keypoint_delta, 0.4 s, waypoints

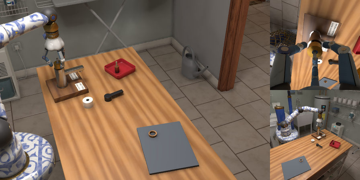R -409 843 1351, -1 100 -1, 99 1 17, 51, tips 0 -34 146, 29 17 146, -29 17 146. Base. Camera 1847, -2 60 80, 100 3 0

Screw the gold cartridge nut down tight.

R500500500534499444464501554t500500500i500500500m501499500
